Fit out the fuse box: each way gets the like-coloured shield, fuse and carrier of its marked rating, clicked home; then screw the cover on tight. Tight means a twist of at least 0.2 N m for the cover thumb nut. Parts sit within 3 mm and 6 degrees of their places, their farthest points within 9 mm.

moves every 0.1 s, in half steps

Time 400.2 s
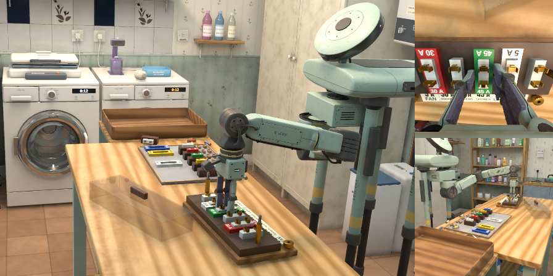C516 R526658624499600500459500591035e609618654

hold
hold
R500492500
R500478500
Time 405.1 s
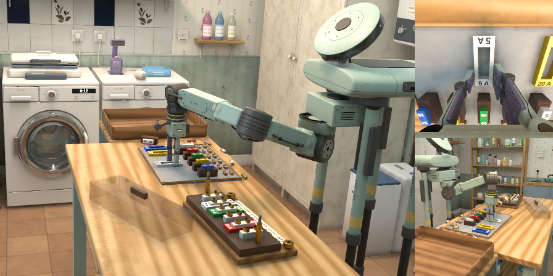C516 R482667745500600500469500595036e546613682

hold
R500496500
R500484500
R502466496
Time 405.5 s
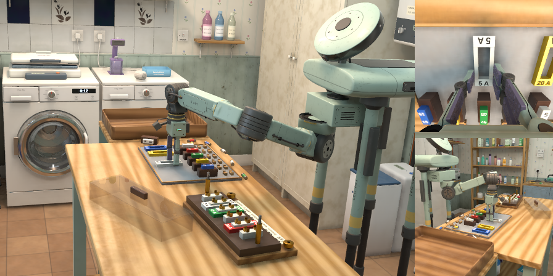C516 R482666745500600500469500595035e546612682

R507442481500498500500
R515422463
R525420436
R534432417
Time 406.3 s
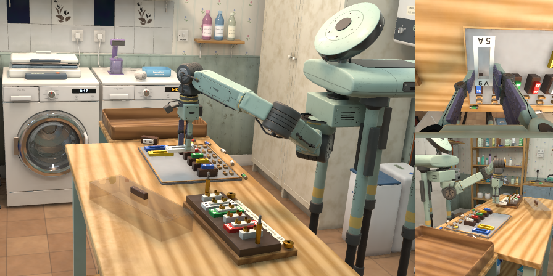C516 R494643717500600501467499594035e567606669

R546486386498498498500
R546486388
R546486390500498500500
R546486388500498500500
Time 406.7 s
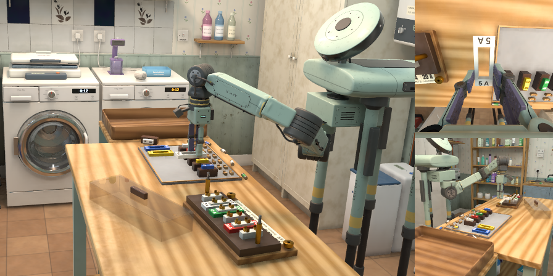C516 R503640694500600501466499594035e582608661

R546486390
R544486390498498498500
R544486388
R546486390500498500500e560488498
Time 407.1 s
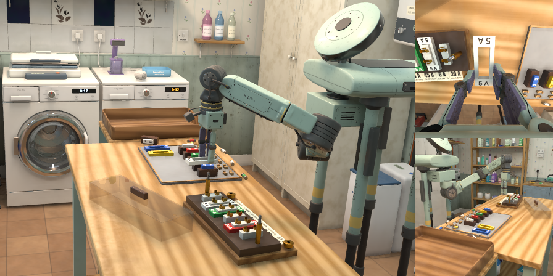C516 R512637672500600501464500593035e595610658

R546486388500498500500e558482502
R546484390498496500500e544492499
R546486388e532504496
R546488388
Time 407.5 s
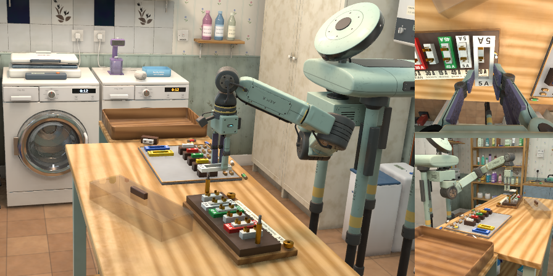C516 R522634649500600501463499593035e604609657

R546488388
R546486388498498500500
R544486388
R544488390498498500500
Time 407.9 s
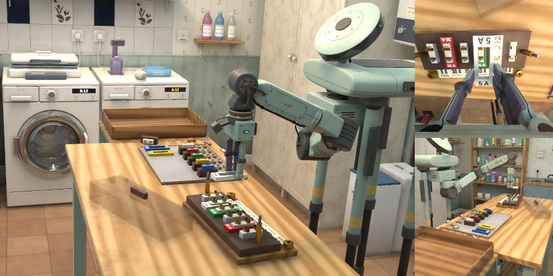C516 R532631626500600501462499592035e607609657

R544496388
R544506390498498498500
R542524393
R539544403498498500500
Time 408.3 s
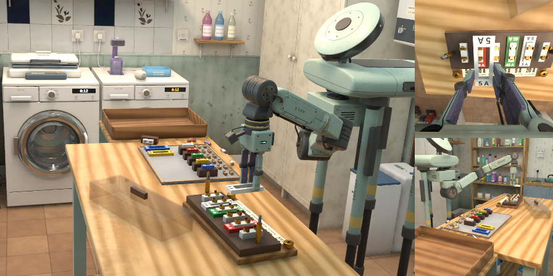C516 R541633604500600501461499592035e602610657

R528570424498498500500
R518586449498498500500
R506574475
R501550492
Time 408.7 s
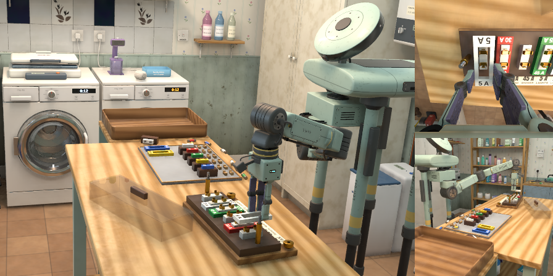C516 R546647592500600501460499591035e603617654

R498522500
hold
hold
R500500500
R500502500
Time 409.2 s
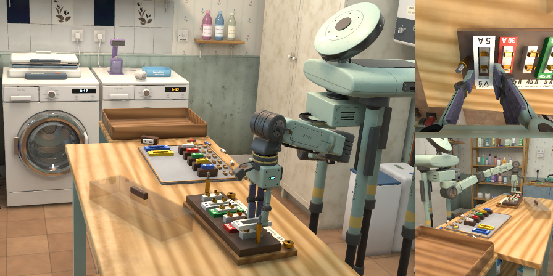C516 R546650592500600500460500591035e605618654

R500510500
R500518500
R500530500
R500536500
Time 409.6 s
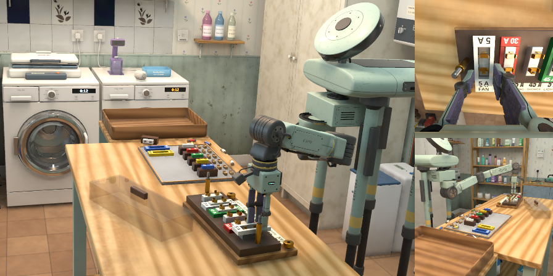C516 R546655592500600500460500591035e606620653

R500530500
R500522500
hold
R500504500
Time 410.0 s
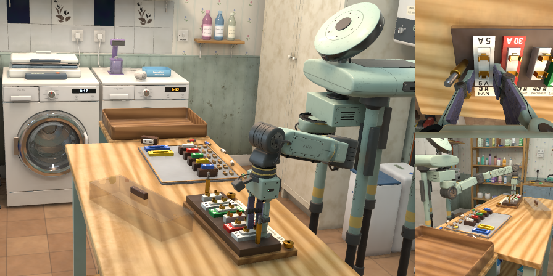C516 R546658592500600500460500591035e608623652

hold
hold
R500500500
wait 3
R500500500500500500510
R500500500500500500504
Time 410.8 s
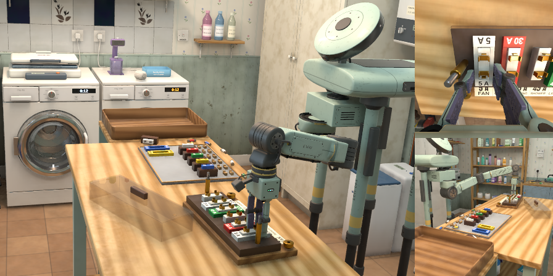C516 R546658592500600500460500591039e608623652

hold
hold
R500496500
R500484500
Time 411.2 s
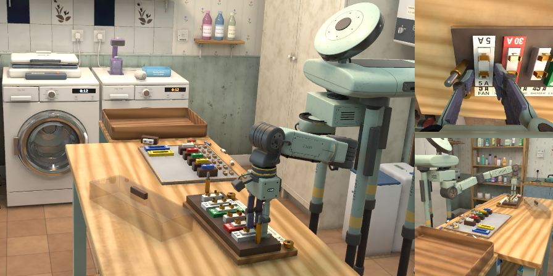C516 R546658592500600500460500591039e607623652

R498462504
R495434512
R488418529
R478422556
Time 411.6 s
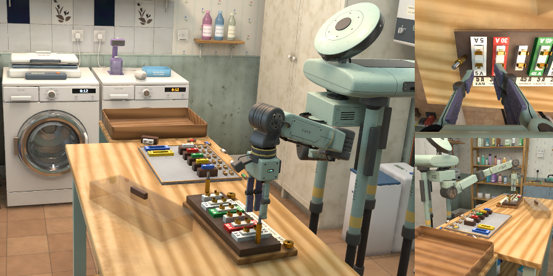C516 R544644596500600500460500591039e605616654

R470440580500502500508
R463460597
R460476605
R458492609
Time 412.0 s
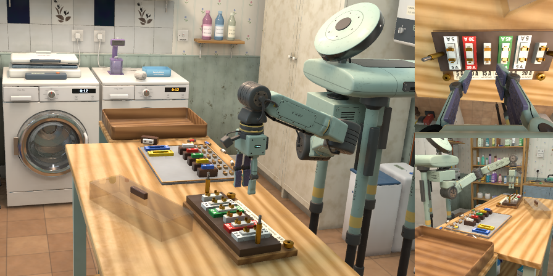C516 R536637616500600500460500592047e608612656

R460502609502502500500
R458506609
R456508612
R456508612
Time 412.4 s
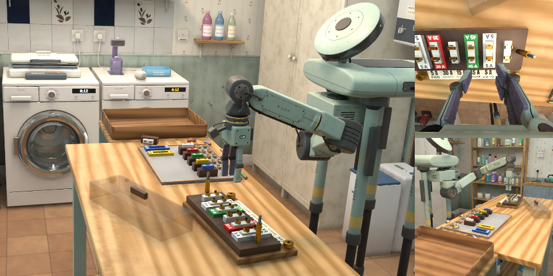C516 R528638638500600500461500592047e610611656

R458508609502502500500
R458508611
R458508609
R458508609
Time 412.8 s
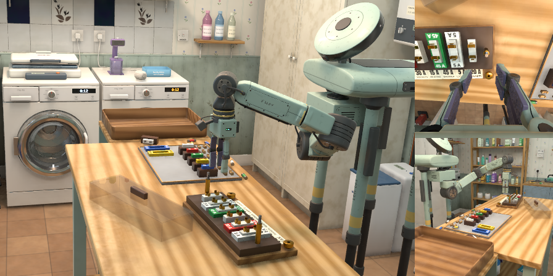C516 R519639660500600500462500593047e605609657

R456508610502502502500
R456508612
R458506609500502500500
R460508607500502500500
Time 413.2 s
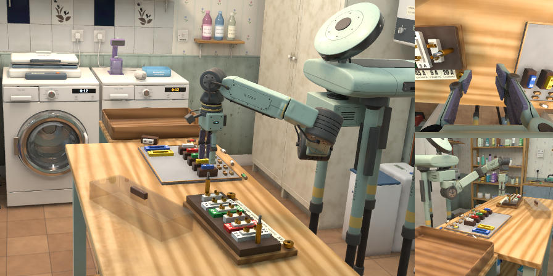C516 R511641683500600499463501593047e595606659

R458508607
R458508607e433490521
R458506609502502500500
R458506611e422500528
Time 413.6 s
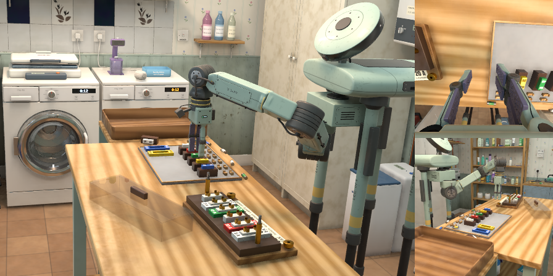C516 R502642705501600500464500593047e581603664

R458506609e414514528
R458508607500502502500e414512534
R458508607
R460506607
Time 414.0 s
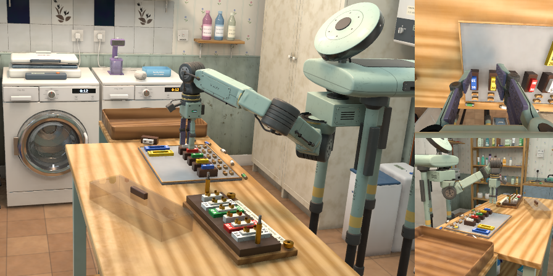C516 R493644727500600500465501594047e564604672

R458506609502502500500
R458508607e416518560
R458510609e415528565
R458514609500502502500e425520570
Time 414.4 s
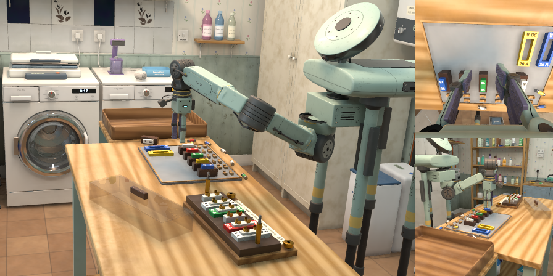C516 R485646749501600500466500594047e547605685

R460518607
R460526605500502502500
R461540597
R468558581
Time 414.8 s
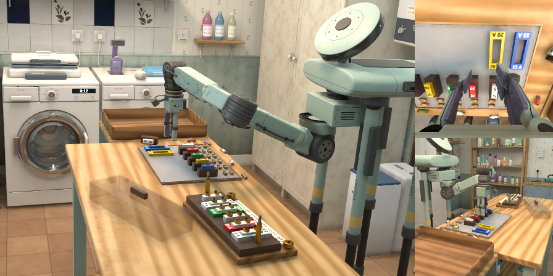C516 R477652770501600500467501594047e534607701

R478564556
R490554527502502502500
R496536506
R500518498
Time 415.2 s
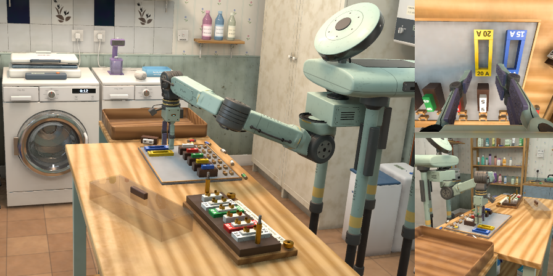C516 R475662776500600500468500595047e530612706

hold
hold
hold
R500508498498500500500
R500518498
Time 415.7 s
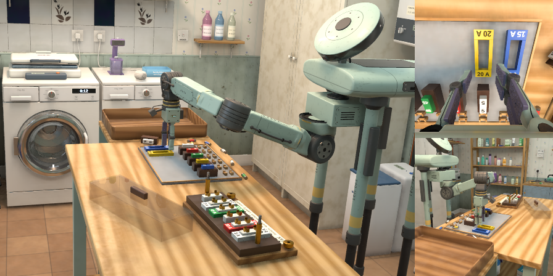C516 R475662776500600500468500595047e530612705

R500524498
R500522498
R500514500
R500506500
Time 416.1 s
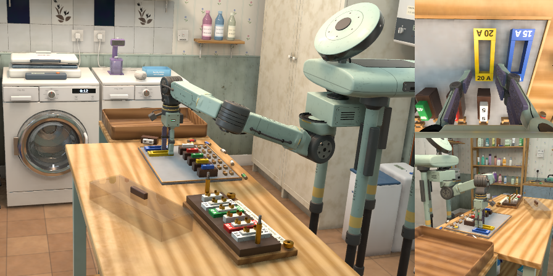C516 R475666775500600500468500595047e530614705

hold
R500500500500500500479
hold
hold
